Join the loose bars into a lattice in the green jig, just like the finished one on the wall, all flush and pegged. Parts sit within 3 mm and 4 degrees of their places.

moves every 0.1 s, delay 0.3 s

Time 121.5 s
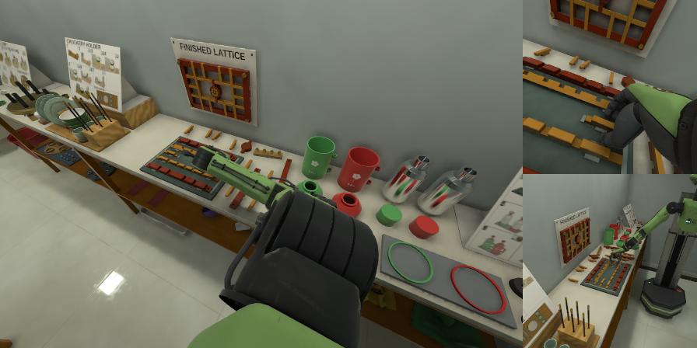C548 R450652396475596515547498588036t515522625i524572626m506575625r490540565e515615329 E435548

hold
Rm500499500
hold
R500497500
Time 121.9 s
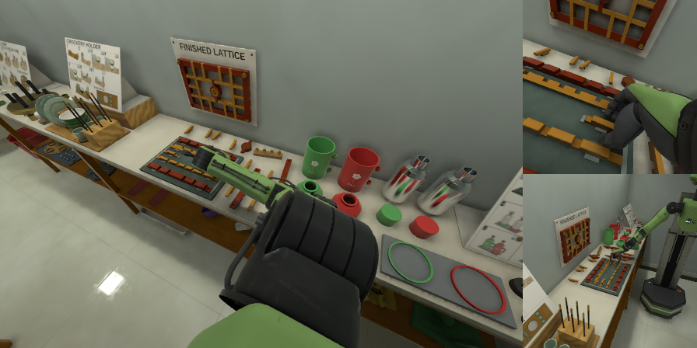C548 R450652396475596515547498588035t515522625i524572626m506573625r490540566e515615329 E435548

R500492500e500493500
R500484500e500484500
R500477500e500478500
R500472499e500476501
R500472500e500476501
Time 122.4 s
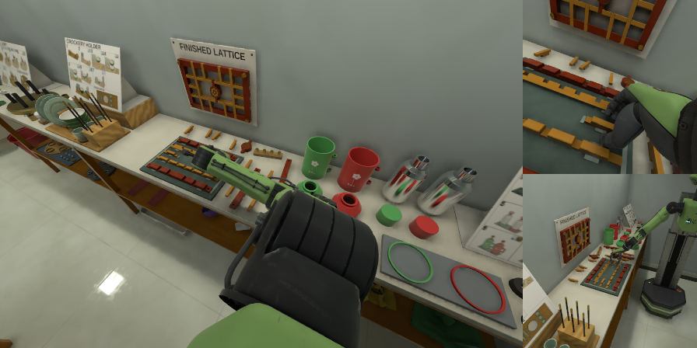C548 R450651396475596515547498588035t515522625i524572626m506572626r490540566e515615329 E435548

R500475500e500477501
R500478500e501478500
R500478500e501478500
R500478500e501478500
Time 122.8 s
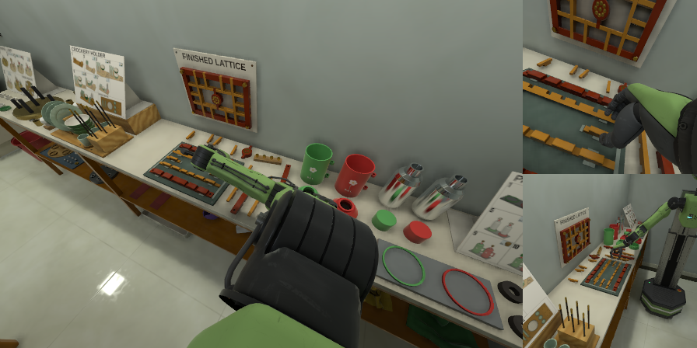C548 R449650396475596515547498588035t515522625i524572626m506572626r490540566e514615330 E435548

R500479500e501478500
R500484499e501480498
R501492499e501489499
hold
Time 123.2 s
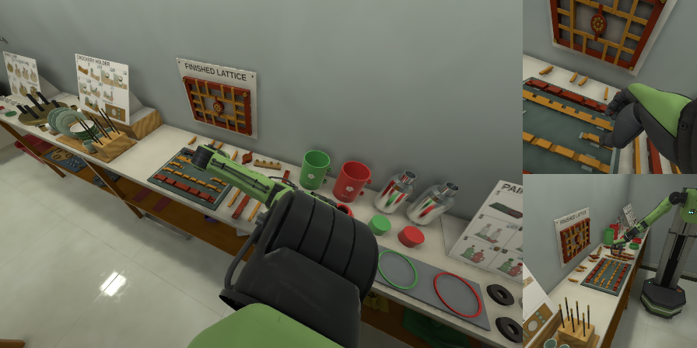C548 R449650396475596515547498588035t515522625i524572626m506572626r490540566e514615330 E435548

hold
hold
hold
R503503497502494499500
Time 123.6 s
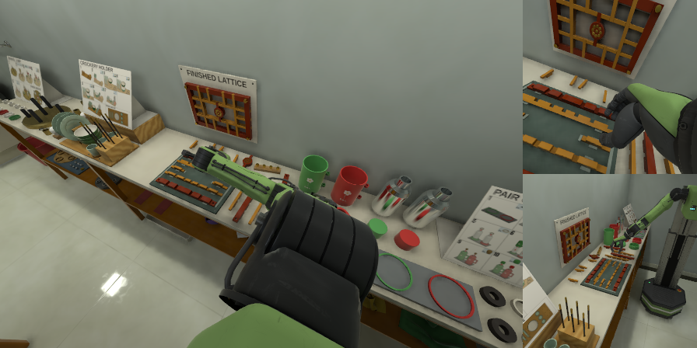C548 R450652396475596515547498588035t515522625i524572626m506572626r490540566e515615329 E435548

R507508495505488498500
R512513491507482497500
R515516487508477495500
R517516484508474494500
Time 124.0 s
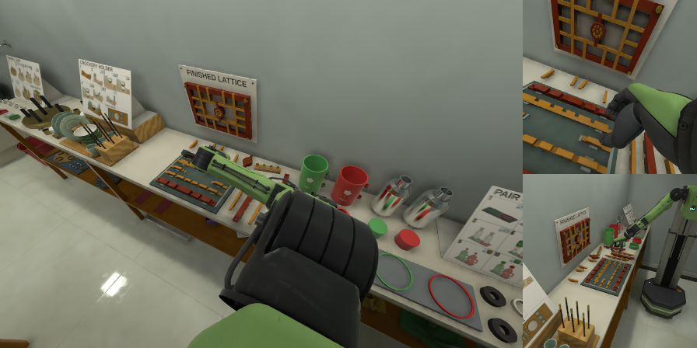C548 R450652395475596515544497590035t515522625i524572626m506572626r490540566e516615329 E435548

R517515483508473495500
R517514482507473495500
R517514483505473494500
R518513483505473494500
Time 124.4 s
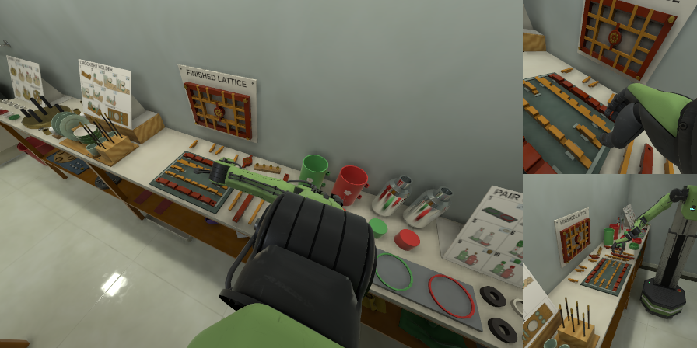C548 R456658391477596518514485598035t515522625i524572626m506572626r490540566e533614327 E435548

R518512483503473494500
R518510482502473494500
R519509482502472493500
R519508482501472493500
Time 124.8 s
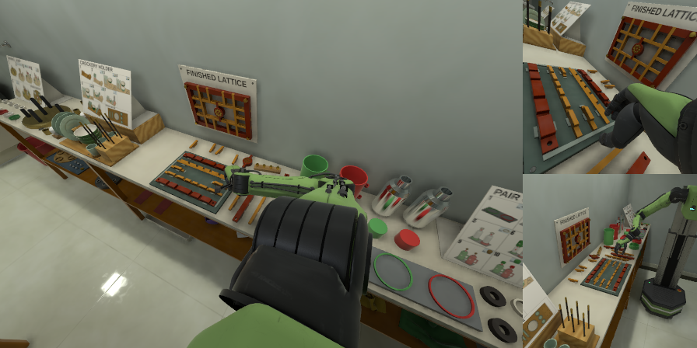C548 R464664384477596518473477593035t515522625i524572626m506572626r490540566e549604329 E435548

R519507483500473493500
R518506484500473492500
R518505485500474492500
R513503489499481495500
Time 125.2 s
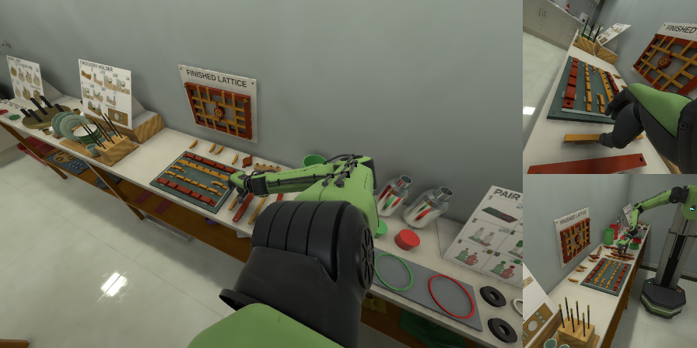C548 R471668377481597512436478574035t515522625i524572626m506572626r490540566e557589334 E435548

R508501493499489497500
R504500496499495498500
R503500498500497499500
hold
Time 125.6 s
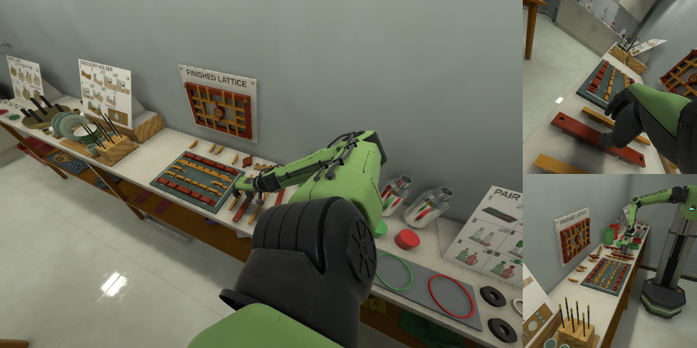C548 R478670370487599507413486547035t515522625i524572626m506572626r490540566e558577339 E435548

R500499500500500500500
hold
hold
hold
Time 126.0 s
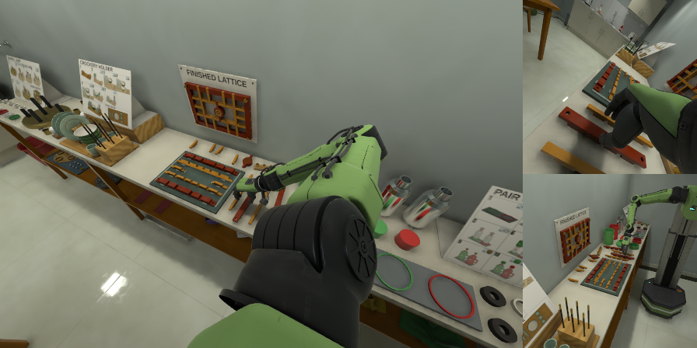C548 R480670369489599506410487542035t515522625i524572626m506572626r490540566e557575340 E435548

R500502500
R500509500e500509499
R500517500e500517500
R500521500e500521500
R499520500e500520500
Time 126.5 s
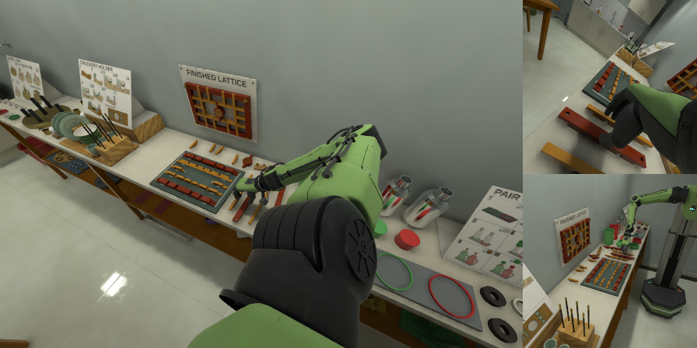C548 R480670369489599505410488542035t515522625i524572626m506572626r490540566e557575341 E435548

R499514500e499514501
hold
hold
hold
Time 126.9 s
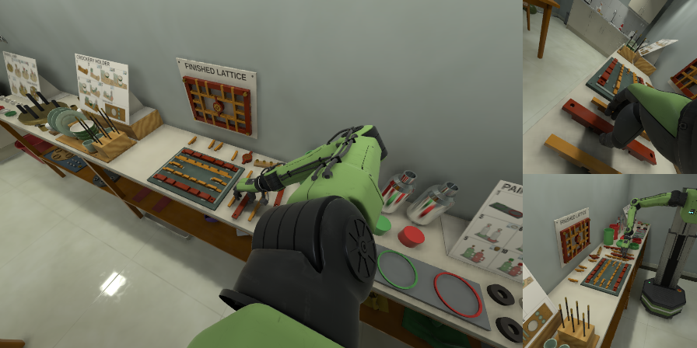C548 R480670369489599505410488543035t515522625i524572626m506572626r490540566e557575340 E435548

hold
hold
Rt500505500i500493500m500495500
hold
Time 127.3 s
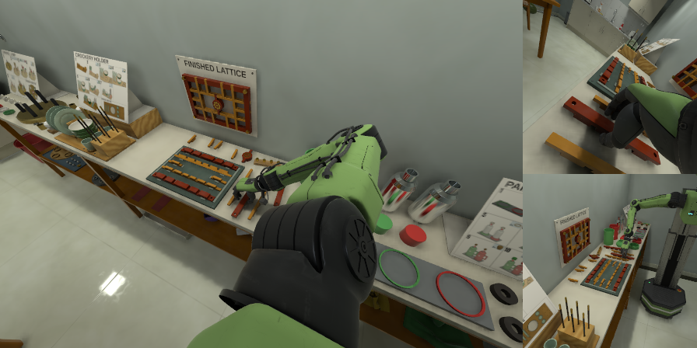C548 R480670369489599505410488543035t515522625i524572626m506572626r490540566e557575341 E435548

Rt500505500i500493500m500494500
Rt500505500i500493500m500494500
Rt500505500i500493500m500494500
Rt500500499i499498499m500494500
Rt500506498i499495498m500498498
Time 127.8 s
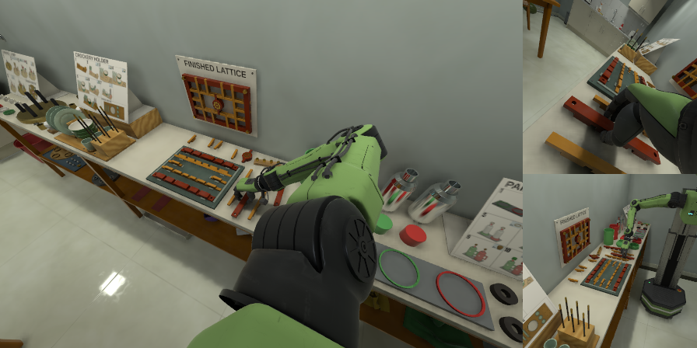C548 R480670369489599505410488543025t515526625i524565626m506567626r490540566e557575341 E435548

Rt501515496i498492497m500496497r500500497
Rt502523494i498489497m500493496
Rm500492497r500500497
Rt503521493i498488496r500500497
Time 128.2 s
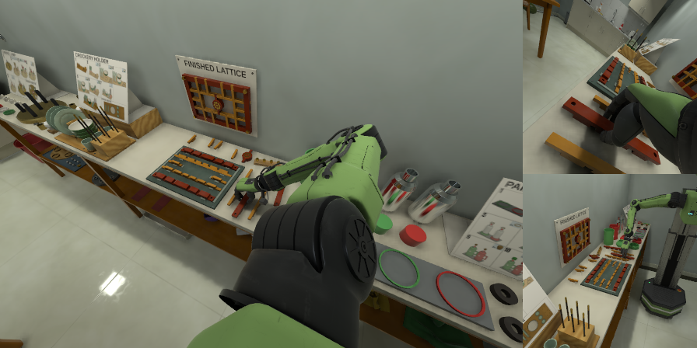C548 R480670369489599505410488543021t515526624i524562626m506562626r490540566e557575341 E435548

Rm499491496r500500497
Rr500500497
Rr500500497
hold
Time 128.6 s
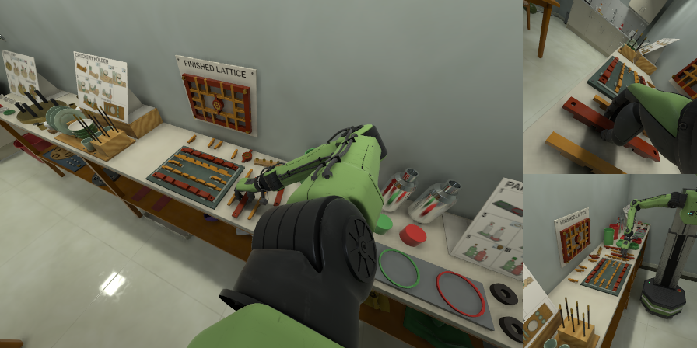C548 R480670369489599505410488543019t514529624i524562626m507563625r490540562e557575341 E435548

Ri499490497r500498502
hold
hold
Rt503520494r500498502
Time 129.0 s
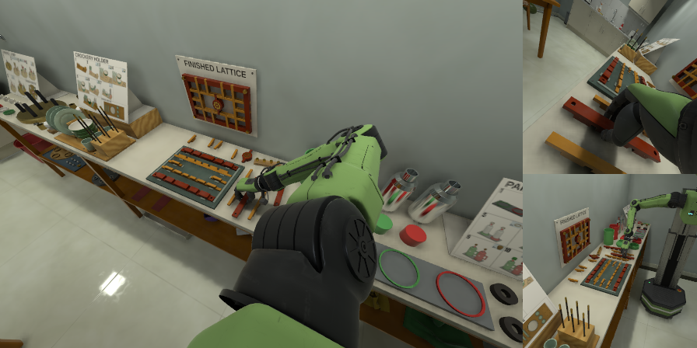C548 R480670369489599505410488543019t514528624i523562626m506563625r490540559e557575341 E435548

hold
Rr500498502
hold
hold
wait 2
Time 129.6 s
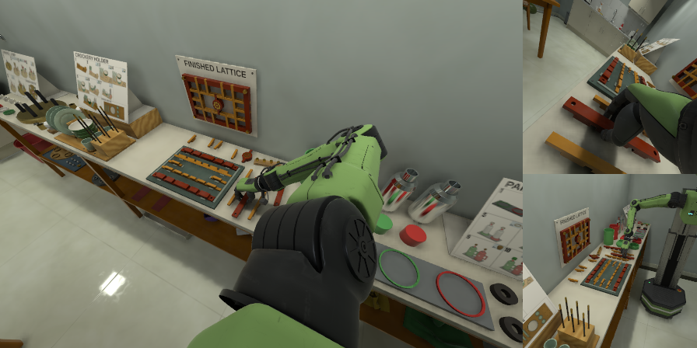C548 R480670369489599505410488543019t515528624i524562626m506563625r490536563e557575340 E435548

R500499500
R500494500e500494500
R500485499e500485500
R500477499e499477501
R501475499e499474501
R501478499e501478499
R501485500e501485499
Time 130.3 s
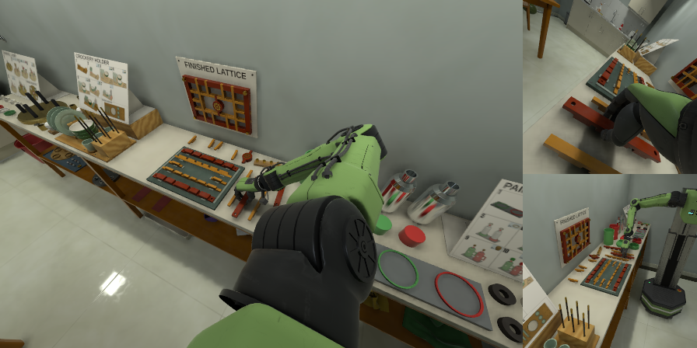C548 R480670369489599505410488543019t515528624i524562626m506563625r490536563e557575340 E435548

R500494500
hold
hold
R499499500
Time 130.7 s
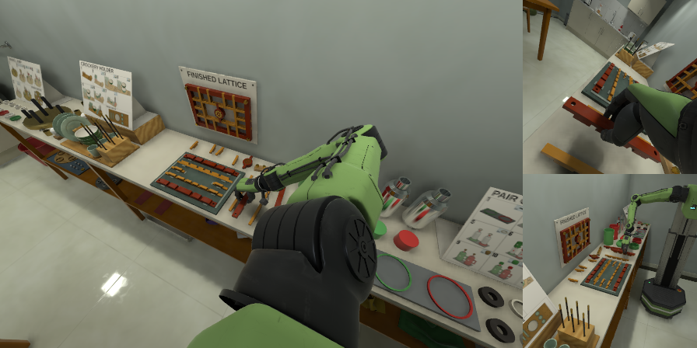C548 R480670369489599505410488542019t515528624i524562626m506563625r490536563e557575340 E435548

hold
B501500500
B506500500
B515500500
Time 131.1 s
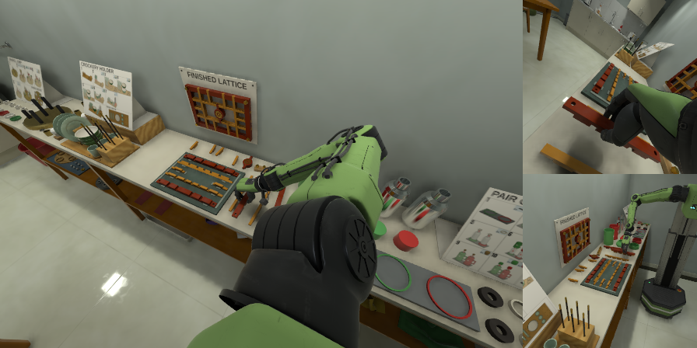C548 R480670369489599505410488543019t515528624i524562626m506563625r490536563e557575340 E435548

B525500500
B534500500
B542500500
B550500500
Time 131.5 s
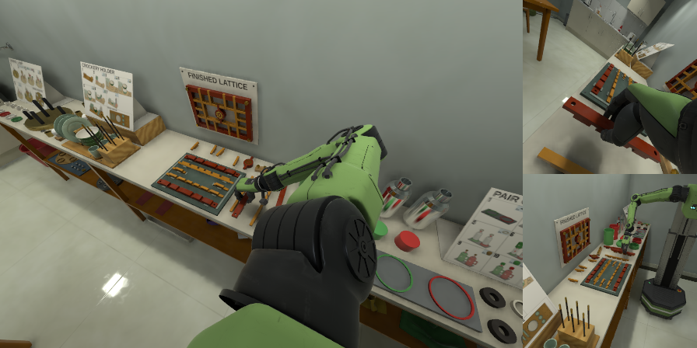C548 R479670369488599506410487542019t515528624i524562626m506563625r490536563e556575341 E435548

B556500500
B562500500
B567500500
B570500501
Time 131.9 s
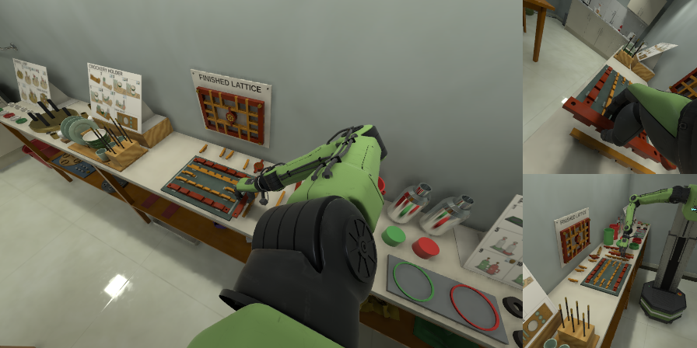C548 R480670369489599505410487543019t515528624i524562626m506563625r490536563e557575341 E435548

B571500501
B571500501
B570500500
B569500500
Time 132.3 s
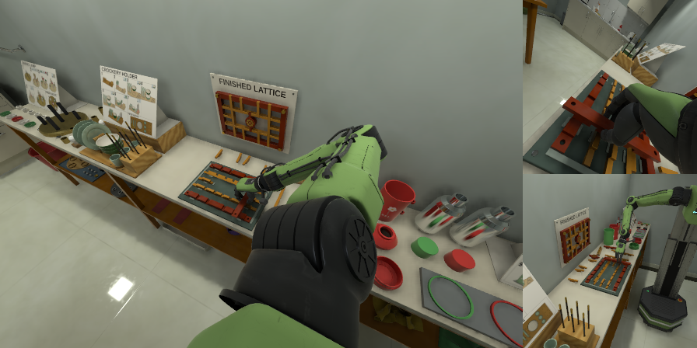C548 R480670369489599505410487543019t515528624i524562626m506563625r490536563e557575341 E435548

B564500500
B559500500
B553500500
B547500501
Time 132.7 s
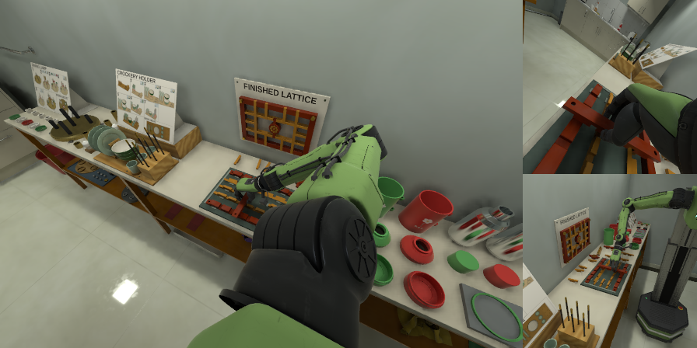C548 R480670369489599505410488543019t515528624i524562626m506563625r490536563e557575340 E435548

B538500501
B529500500
B520500500
B511500500
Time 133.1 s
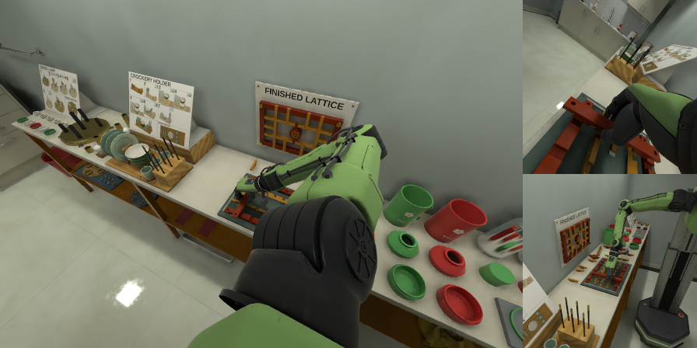C548 R480670369489599505410488543019t515528624i524562626m506563625r490536563e557575340 E435548

hold
hold
hold
hold
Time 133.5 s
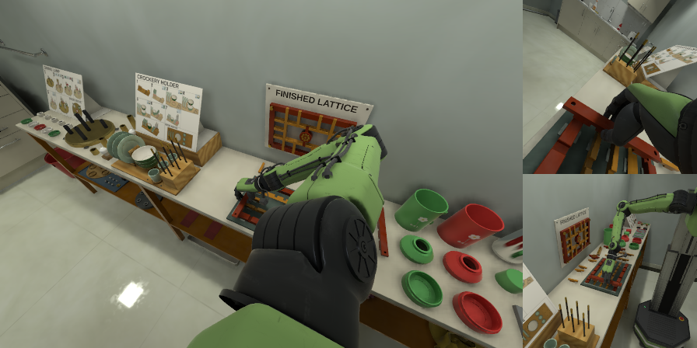C548 R480670369489599505410488543019t515528624i524562626m506563625r490536563e558575340 E435548

hold
R499495511500501500500
R499490521
R499490520500501500500
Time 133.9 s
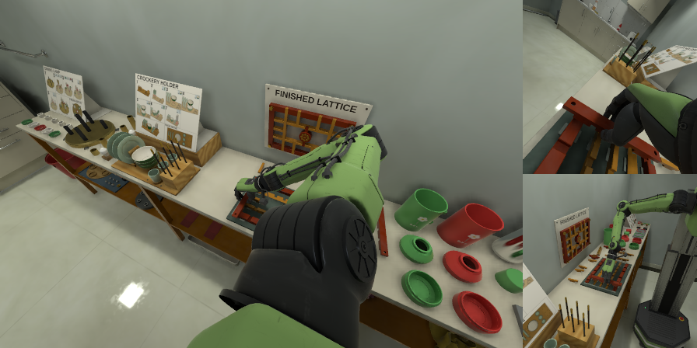C548 R480670369489599505410488543019t515528624i524562626m506563625r490536563e557575341 E435548

R499494512
hold
hold
hold
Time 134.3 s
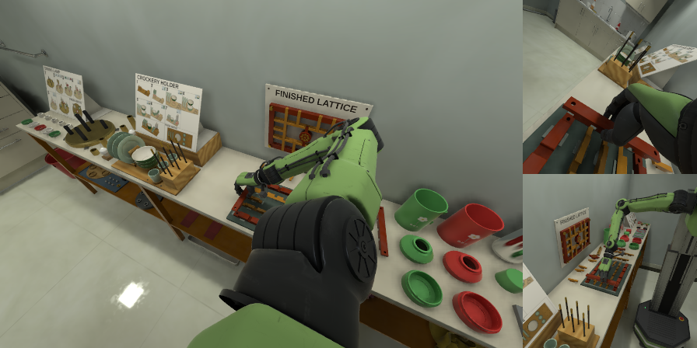C548 R479667375489599505411488544019t515528624i524562626m506563625r490536563e554571343 E435548

R500502500
R500508500e500508500
R500513500e500513500
R499513500e500514500
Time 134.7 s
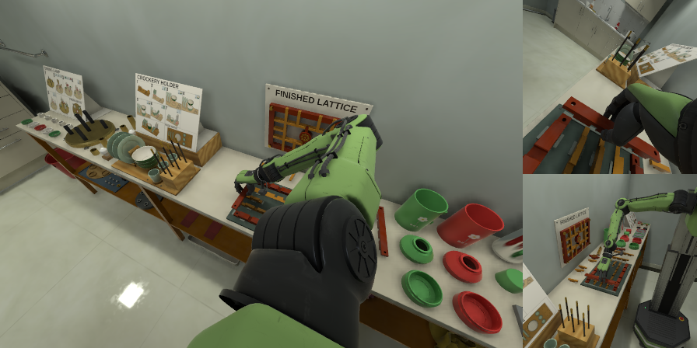C548 R479667377489599505411488544019t515528624i524562626m506563625r490536563e554570344 E435548

R499508500e500508500
hold
hold
R501500499499500500500
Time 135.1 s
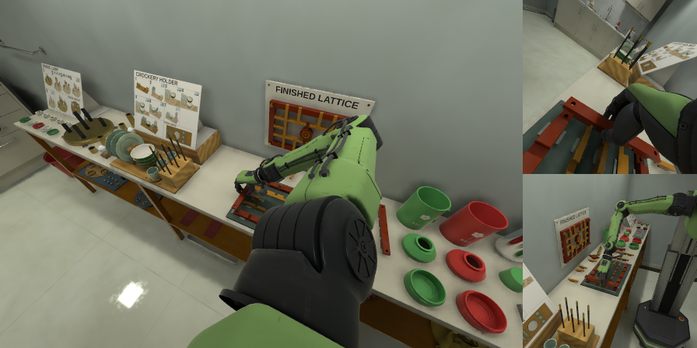C548 R479667377489599505411488544019t515528624i524562626m506563625r490536563e554571344 E435548

R502501499
hold
hold
hold
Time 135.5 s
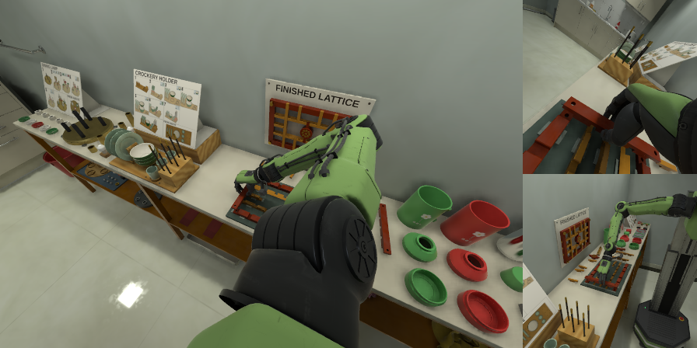C548 R479667377489599505411488544019t515528624i524562626m506563625r490536563e554571344 E435548

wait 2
R500502500
R500508500e500508500
R500513500e500513500
R500514500e500514500
R499509500e500509500
